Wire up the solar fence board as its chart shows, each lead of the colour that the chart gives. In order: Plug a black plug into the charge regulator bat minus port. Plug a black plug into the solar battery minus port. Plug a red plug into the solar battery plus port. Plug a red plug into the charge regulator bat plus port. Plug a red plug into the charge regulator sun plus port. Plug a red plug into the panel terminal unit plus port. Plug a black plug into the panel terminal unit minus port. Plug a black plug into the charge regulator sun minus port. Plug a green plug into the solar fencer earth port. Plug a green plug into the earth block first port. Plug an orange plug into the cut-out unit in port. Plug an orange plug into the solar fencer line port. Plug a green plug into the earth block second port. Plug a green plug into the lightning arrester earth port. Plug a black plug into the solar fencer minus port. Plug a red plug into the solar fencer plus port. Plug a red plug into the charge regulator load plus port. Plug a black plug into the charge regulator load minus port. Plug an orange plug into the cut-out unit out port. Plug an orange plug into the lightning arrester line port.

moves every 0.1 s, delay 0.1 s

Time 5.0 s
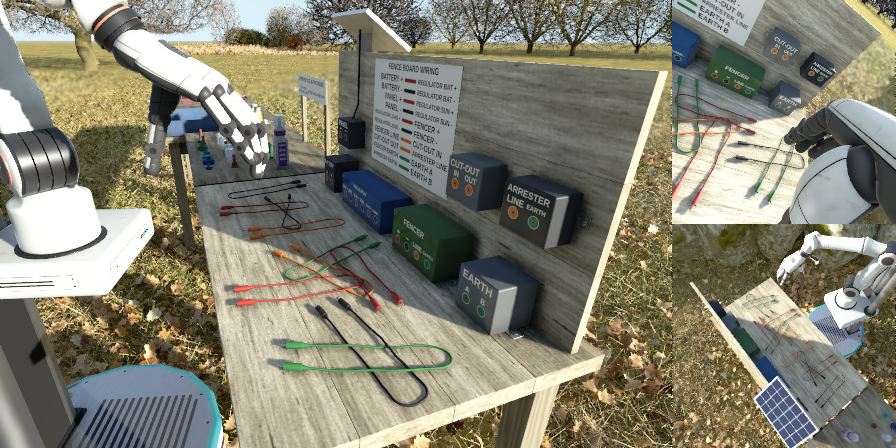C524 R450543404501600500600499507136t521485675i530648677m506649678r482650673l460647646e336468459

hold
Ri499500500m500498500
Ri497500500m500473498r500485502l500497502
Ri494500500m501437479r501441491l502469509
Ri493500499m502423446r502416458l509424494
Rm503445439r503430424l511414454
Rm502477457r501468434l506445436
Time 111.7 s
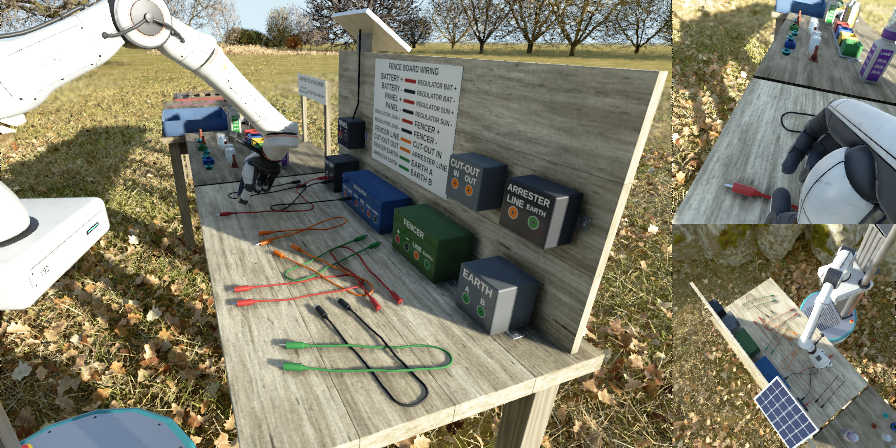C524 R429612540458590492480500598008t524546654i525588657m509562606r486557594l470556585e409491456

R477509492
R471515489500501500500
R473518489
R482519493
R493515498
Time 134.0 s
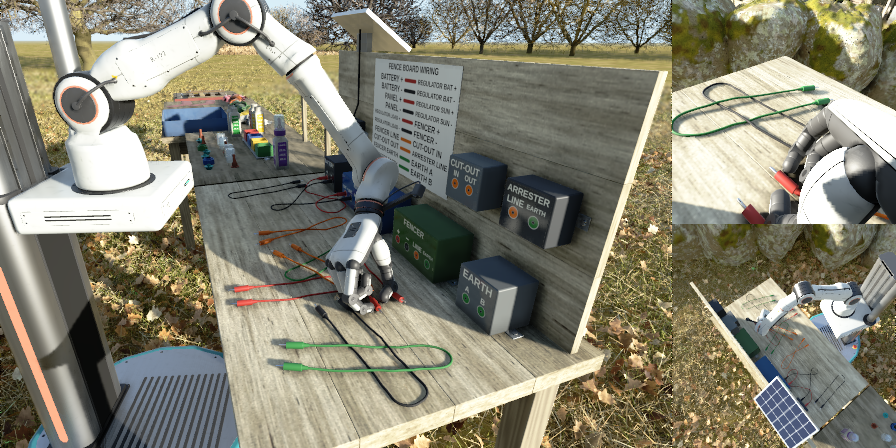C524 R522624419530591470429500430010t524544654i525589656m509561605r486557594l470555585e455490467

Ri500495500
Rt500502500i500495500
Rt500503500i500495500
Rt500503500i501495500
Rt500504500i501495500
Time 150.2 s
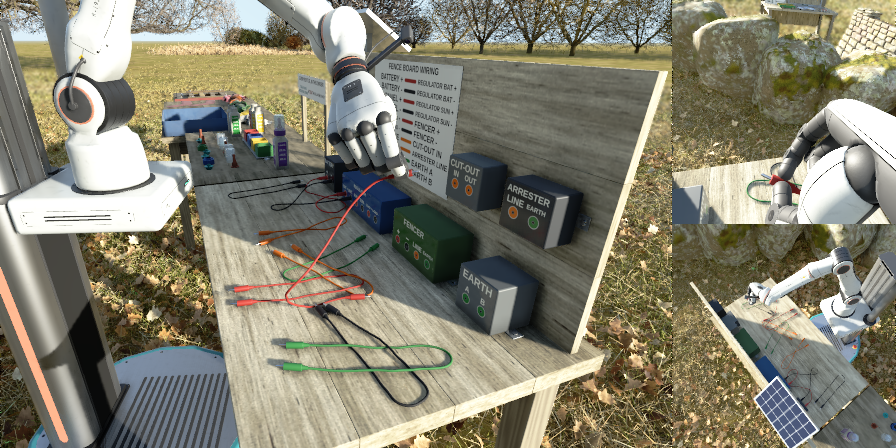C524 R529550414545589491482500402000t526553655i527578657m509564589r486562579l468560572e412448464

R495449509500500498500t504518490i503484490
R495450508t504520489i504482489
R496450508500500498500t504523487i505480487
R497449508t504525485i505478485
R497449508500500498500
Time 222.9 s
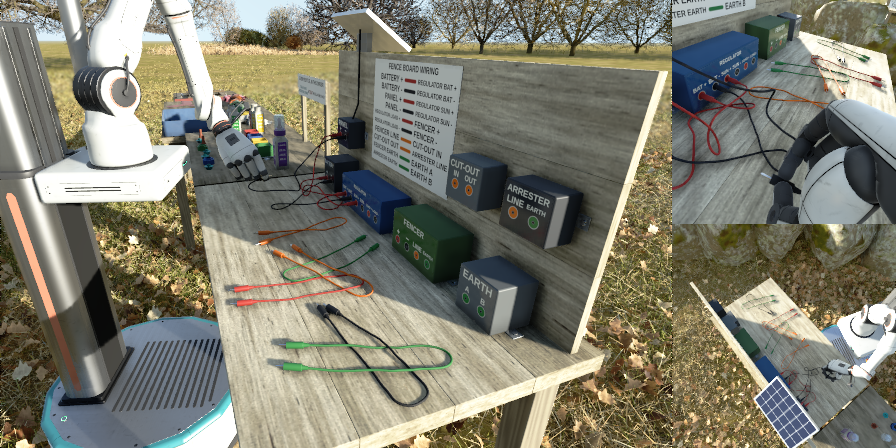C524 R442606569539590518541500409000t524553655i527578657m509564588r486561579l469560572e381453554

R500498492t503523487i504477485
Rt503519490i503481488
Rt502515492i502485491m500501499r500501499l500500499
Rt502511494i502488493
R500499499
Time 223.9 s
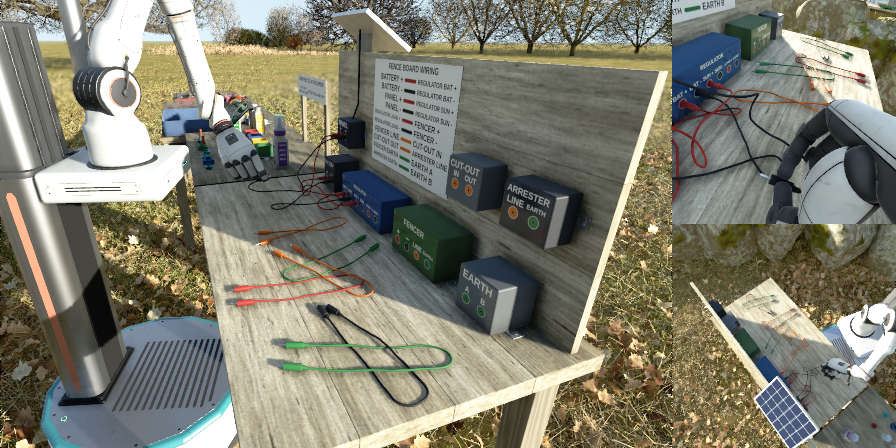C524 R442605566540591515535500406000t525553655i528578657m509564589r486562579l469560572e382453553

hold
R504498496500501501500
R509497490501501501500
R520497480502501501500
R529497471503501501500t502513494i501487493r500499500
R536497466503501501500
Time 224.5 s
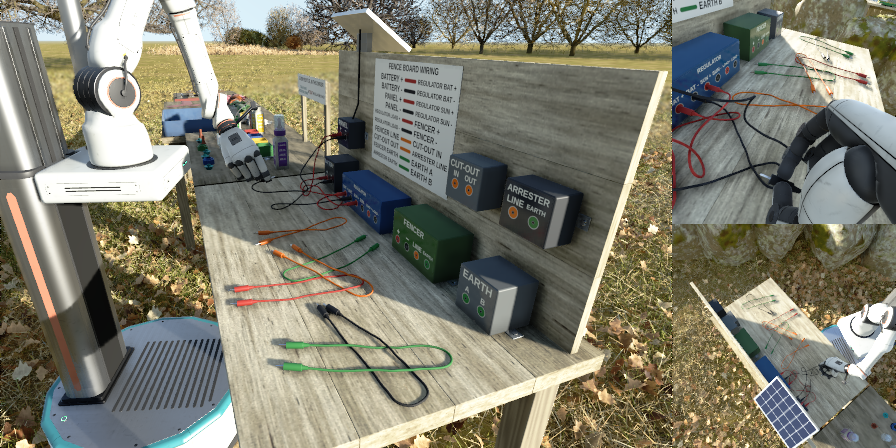C524 R447604562539591515534502406000t525553655i528578657m509564589r486562579l469560572e384452549

R538498464503501501500t502515492i501485490
R538500464503502501500t502518491i501483489
R538501465503502501500t503520489i503480487
R538504465503502501500t504523487i504478485
R539506465503502500500t504525486i504476484
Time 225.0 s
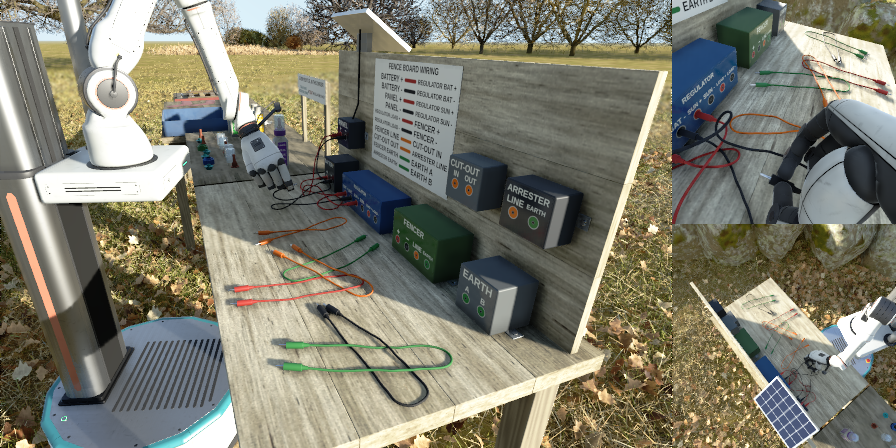C524 R467605543536591521532509406000t524553655i528578657m509564589r486561579l469560572e394451536

R540508467503502500500
R541510470503502501500
R541514472503502501500
R540516477502502500500
R533515486502502500500t504526485
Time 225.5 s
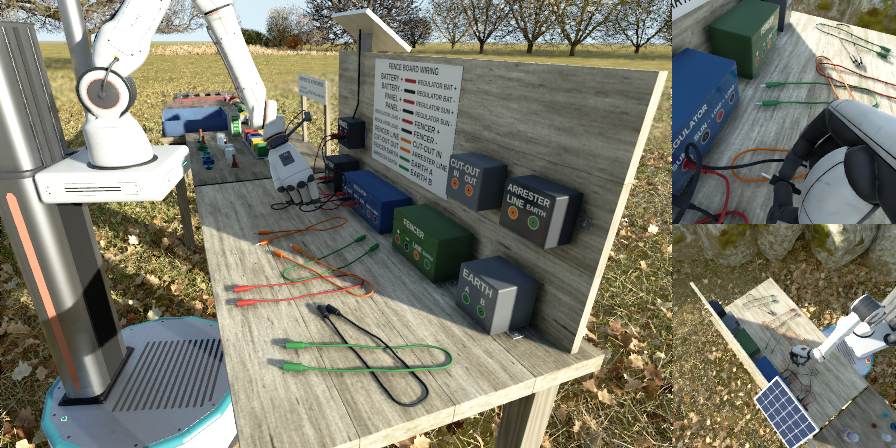C524 R489610526533590527529517406000t524553655i526578657m509564589r486561579l469560572e409456527

R523512495
R512506499
hold
Rt504524486i505477485
Rt503520489i504480488m500501499r499501499l500500499
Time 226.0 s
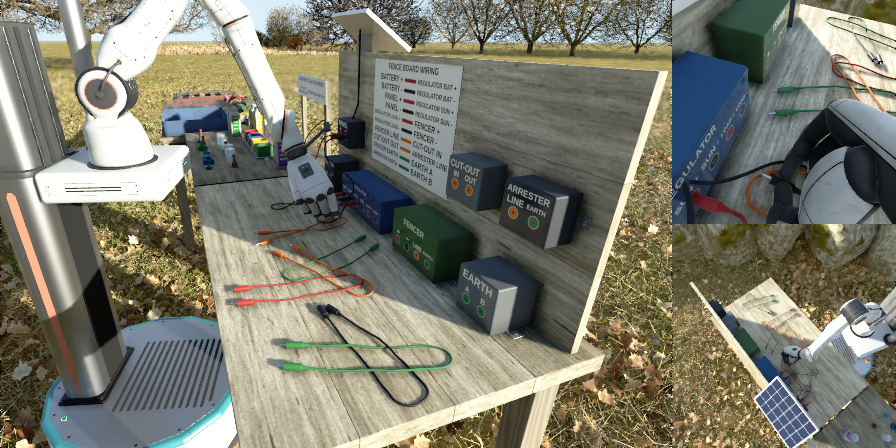C524 R500616522533590528528519406000t524553655i526578657m509564589r486561579l469560572e417462525

Rt502516492i503484491m500501497r499502498l500501498
Rt502513494i502487493m500501498r499501498l500500499
R499499500m500500501r500500499l501500500
R498499500r500499501l501499501
hold
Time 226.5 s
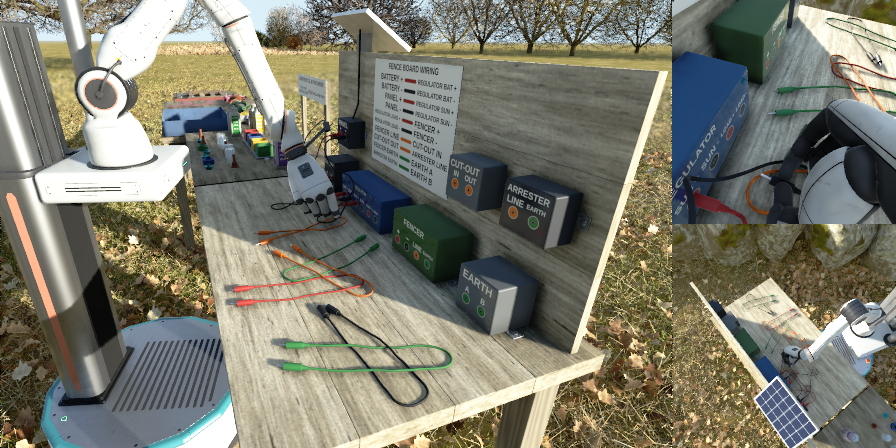C524 R500616522534590528528519406000t524553655i526578657m509565587r485562577l468560570e417462525

R499499500
hold
hold
R507500501500497502500
R514500503499494504500
R517500503498492504500t502515493i503486492l501500501
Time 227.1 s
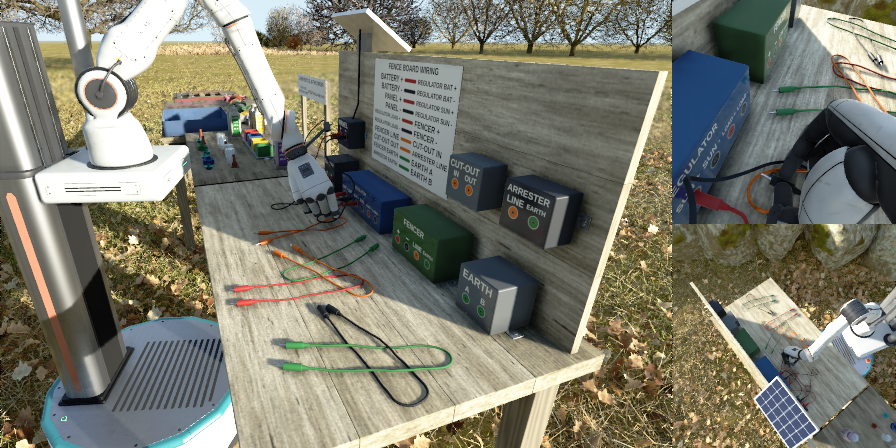C524 R501616523532590528529519406000t524553655i526578657m509565588r486561579l468560571e418463525

R518500503498493504500t502513494i503487493
R518500504499496503500t502515493i503486492
R518499506t502513494i502487493
R515498506
R510498504t502515493i502486492
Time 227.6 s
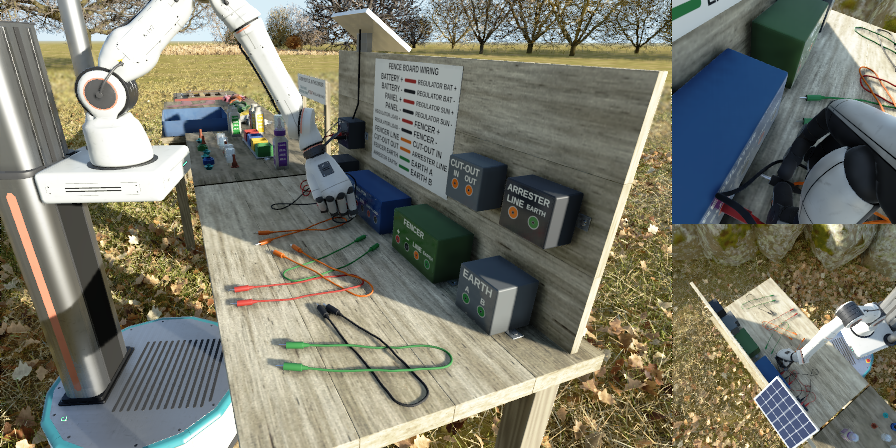C524 R510617525523593529537519409000t524553655i527578658m509565588r486561579l469560572e422467525

R507498502t502513493i502487492
R505499501
R504500501
R504499501
hold
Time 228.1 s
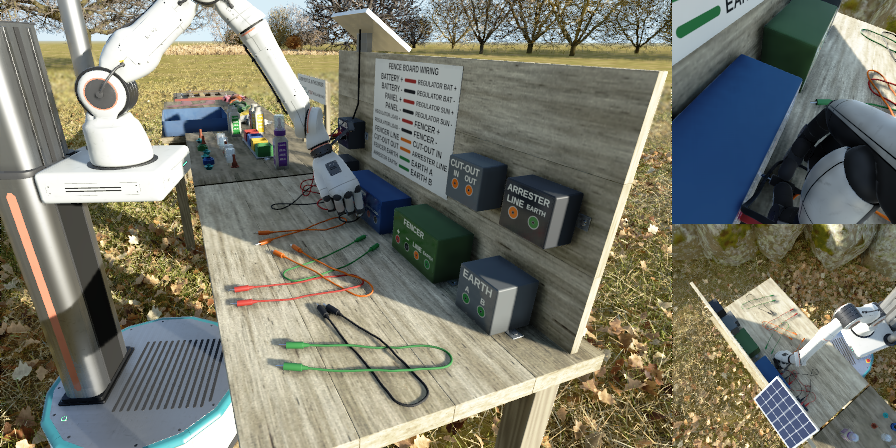C524 R515617527523593529537519409000t524553655i527578658m509565588r486561579l469560572e423469526

Rt502515493i502486492
Rt503517491i503483490m500499501
Rt504520490i504481488
R500499500t505523487i505478485
R500498501500501499500t505526486i506476484
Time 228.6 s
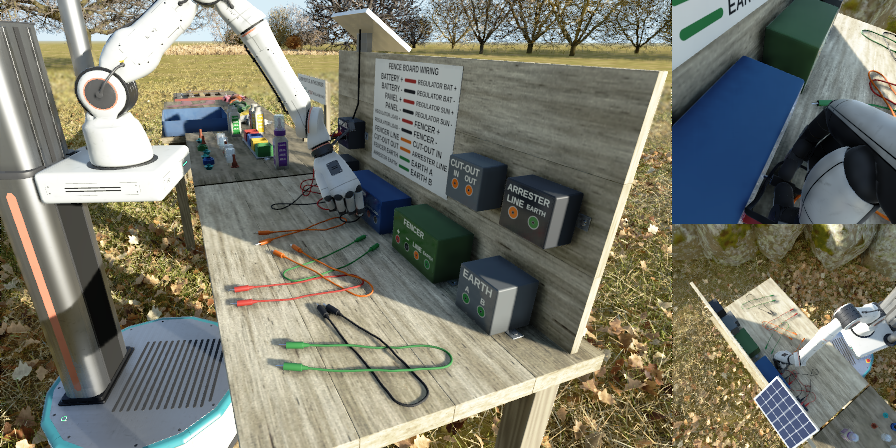C524 R515617527524593529537519409000t523553655i526578658m509564589r486561579l469560572e424469526

R500496501500503499500t505527485i506475483
R501496501
R502497501i506474482
R504497502
R505498502
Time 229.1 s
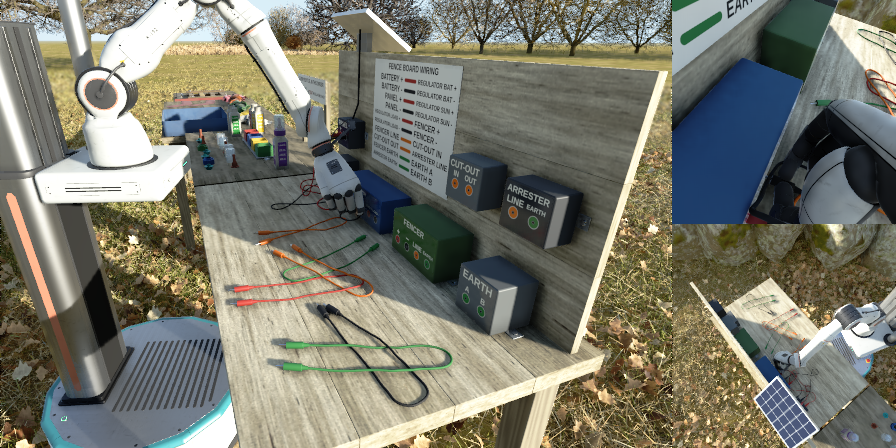C524 R516616528525593528534519408000t523554655i526578658m509564589r486561579l469560572e423469526

R506498503
R507497503
R507498503
hold
hold
R506498503
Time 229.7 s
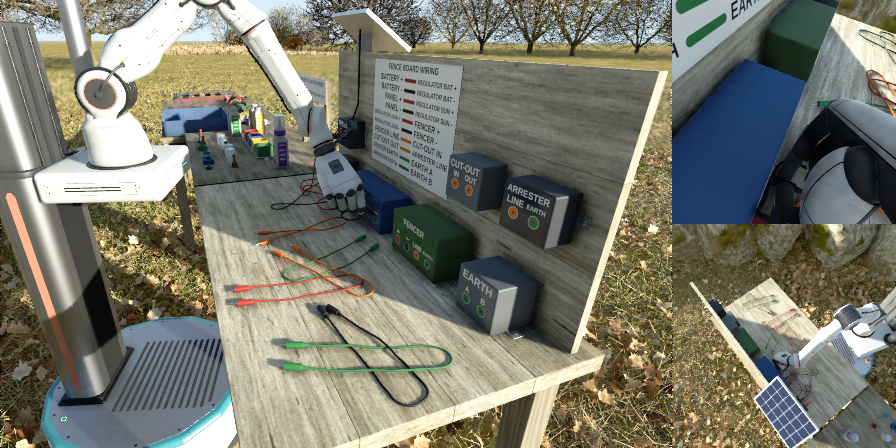C524 R517616528525593528534518408000t522554655i526578658m509564589r486561579l469560572e424470527

R507497503
R508497503
R508497503
R506498502
R506498503
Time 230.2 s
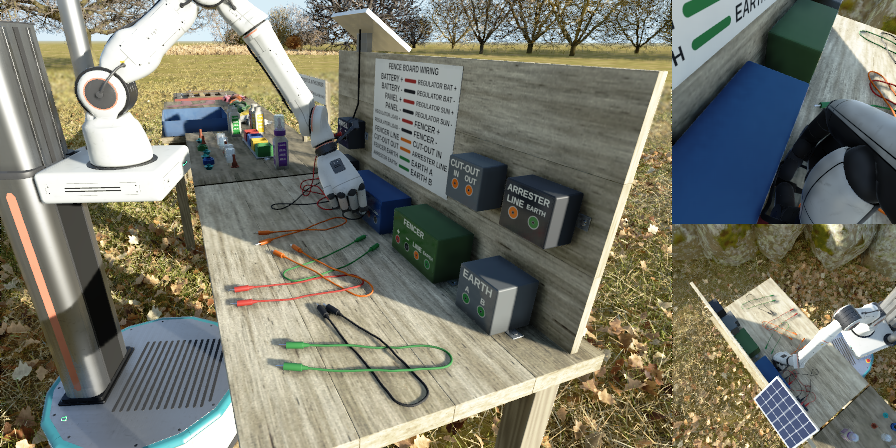C524 R518616528525593528534518408000t522554655i526578658m509564589r486561579l469560572e424470527

R507497504
R507496505
R508498503
R508500501
hold
R507498503
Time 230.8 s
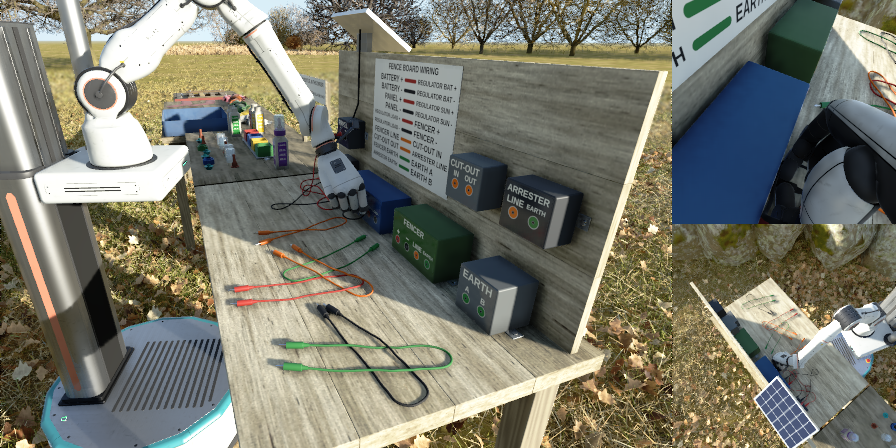C524 R518616528525593528534518408000t521553655i526578658m509564589r486561579l469560572e425470527

hold
hold
R504499502
R501499501
R498499500
R497499499
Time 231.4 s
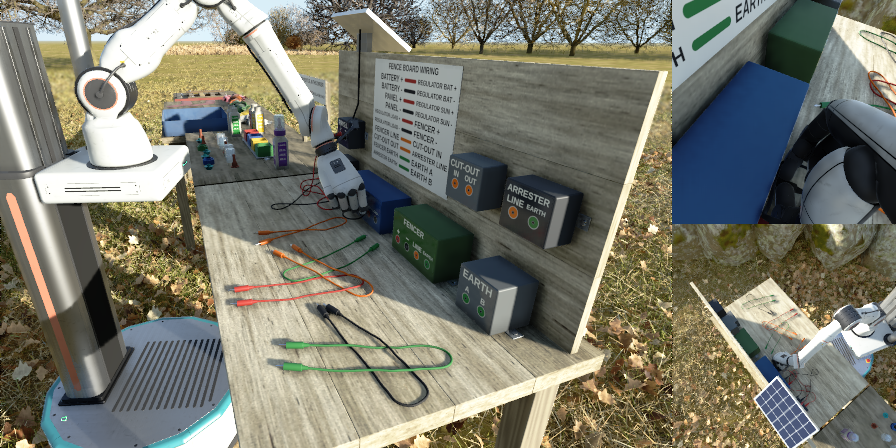C524 R518616528525593528534518408000t521554655i526578658m509564589r486561579l469560572e424470527

R497499499
Rt506525486i506475484
Rt506525485i506475483
Rt506527484i506474482
Rt506526484
R500499500t504519489i504482487m500500503r500499502l501499502
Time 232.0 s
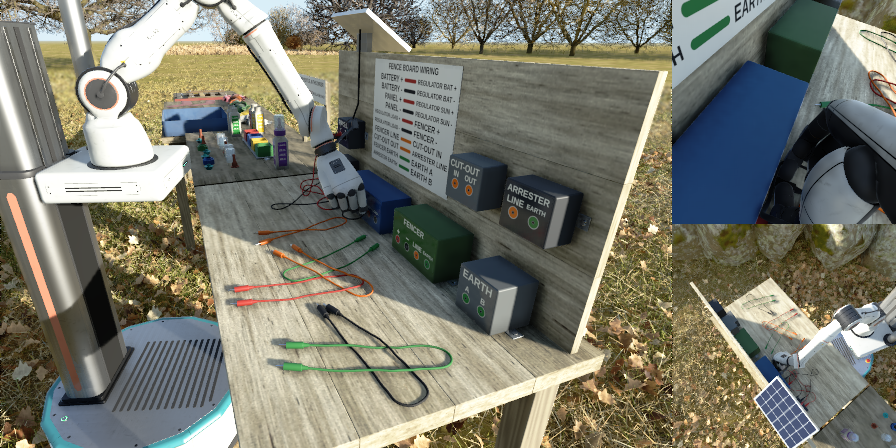C524 R518616528525593528534519408000t522554655i526578658m509564589r486561579l469560572e424469527

R501499500t503504496i501498495m500500506r500498505l501497507
Rt502493500i499509498m500497511r500496511l501497511
Rt502491500i498510499m499498512r500498507l501498509
Rt501490501i498510501
Rt500496500i499504501m500500503r500500503l501500502
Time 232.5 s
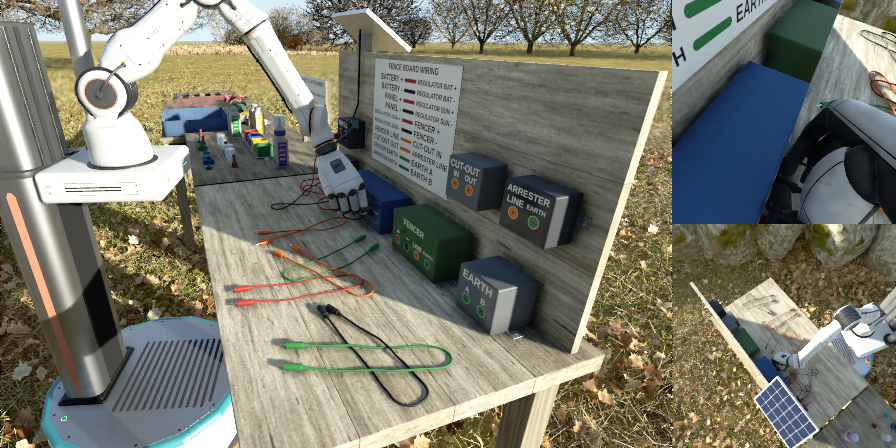C524 R518616529525593528534519408006t525547655i525586656m509561602r486558589l469556582e424470527

Rm500501502l501500502
Rt500501500i500499500r500500503
R498498499r500500503
R492493497m500500501r500499502
R487487495
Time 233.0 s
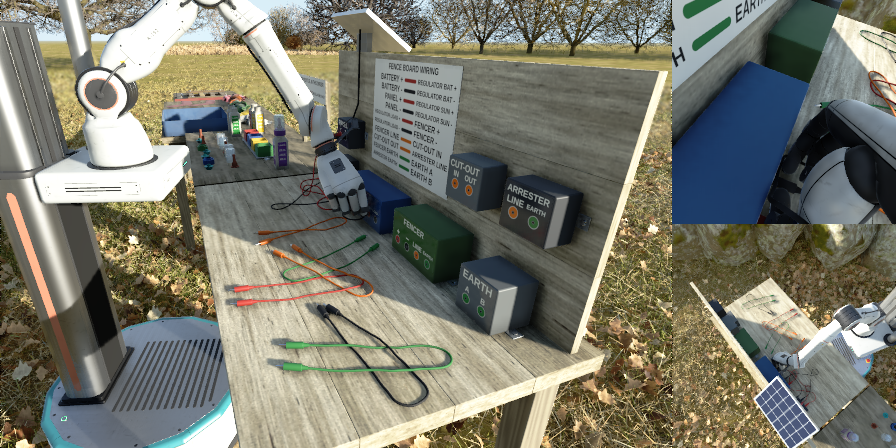C524 R518616528525593528534519408009t525545655i525589657m509562605r486558593l470556585e424469527

R484486493500496498500
R484490492500491497500
R487494493500489497500
R490495494499489496500
R492496495500490496500
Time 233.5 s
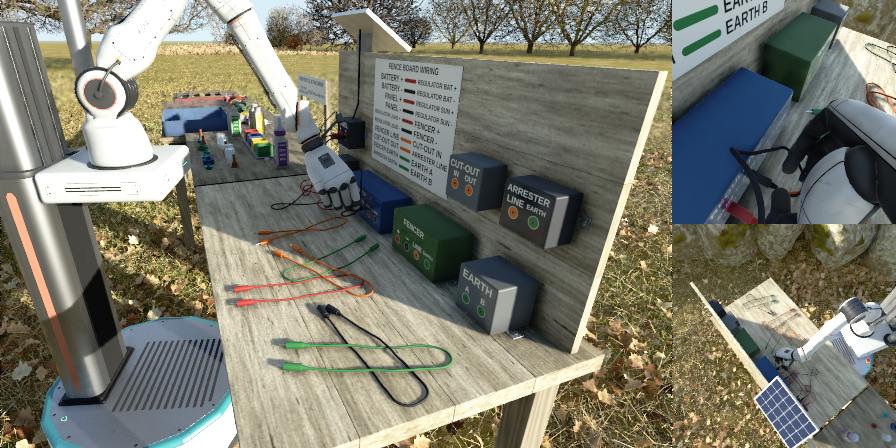C524 R510610525526592531547516413009t525545655i525589657m509561605r486557594l470556585e417462523

R492496495500491497500
R493495495500491497500
R493496495500491496500
R492496494500491496500
R492495495501491497500
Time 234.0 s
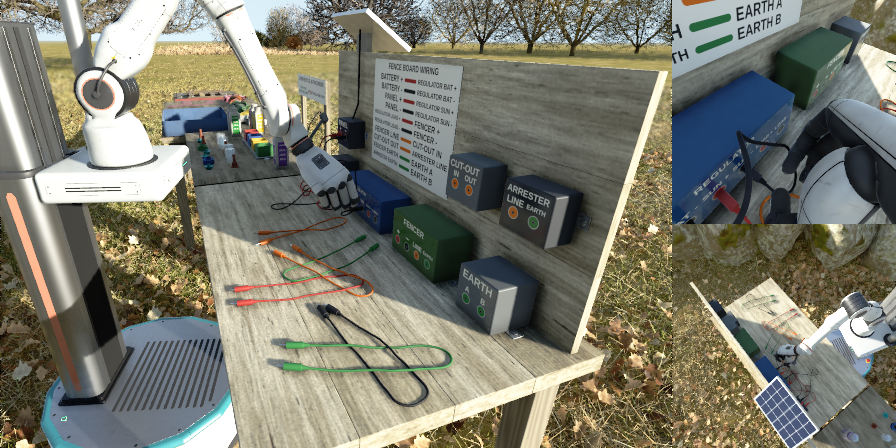C524 R507608523526590534563512423009t525545655i525589657m509561605r486557594l470556585e414459519

R493495495501491497500
R493496494500491497500
R492495494500491497500
R492495493501490497500
R491495493502489497500
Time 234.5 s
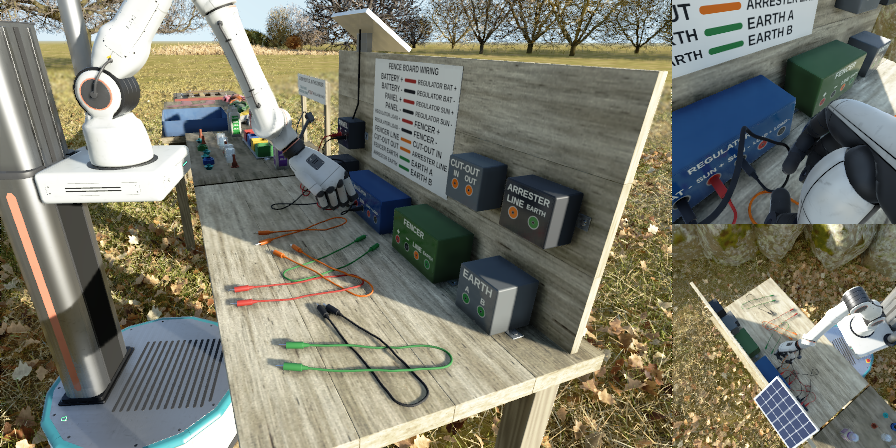C524 R503606520525589539576508435009t525545655i525589657m509561605r486557594l470556585e412457514

R491495493502489496500
R490494492501488496500
R489494491501486496500
R488493489502485497500
R488494489502485497500
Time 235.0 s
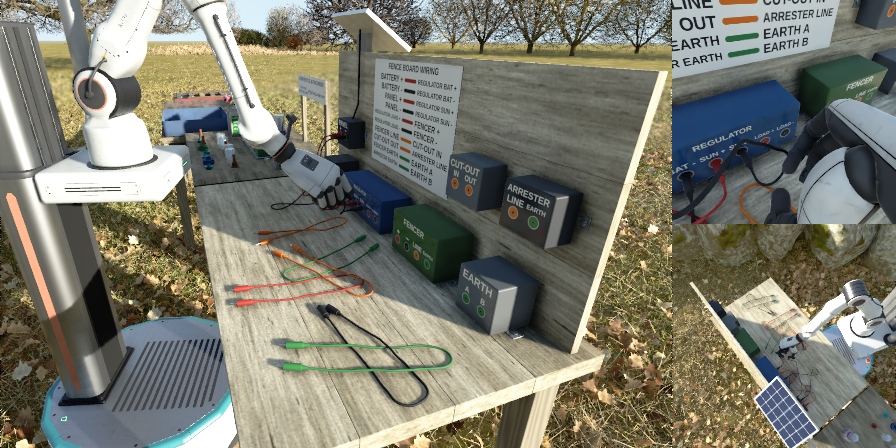C524 R498603517520586546589503454009t525545655i525589657m509561605r486557594l470556585e410456506

R487493487502484497500
R486493487503483497500
R485492485503482497500
R484492484502482498500
R485491483502482498500
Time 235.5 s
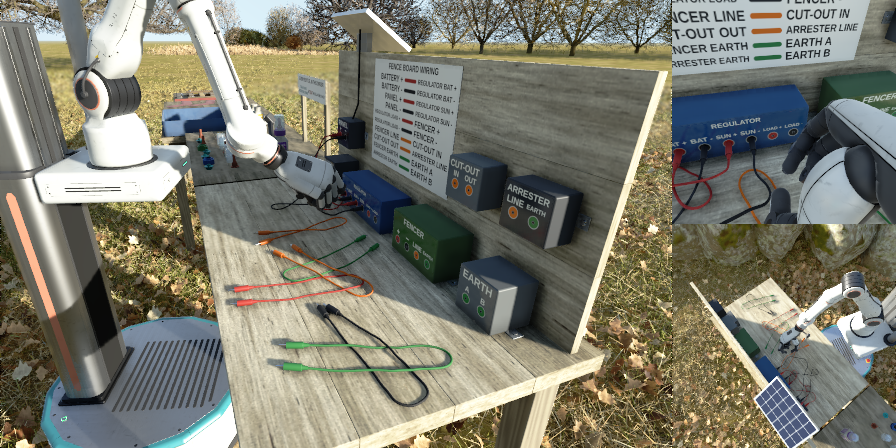C524 R490599510510584554599499484009t525545655i525589657m509561605r486557594l470556585e407456495

R485491482502481498500
R484492481501481499500
R484492480501481499500
R485491478501481499500
R485492477500481500500
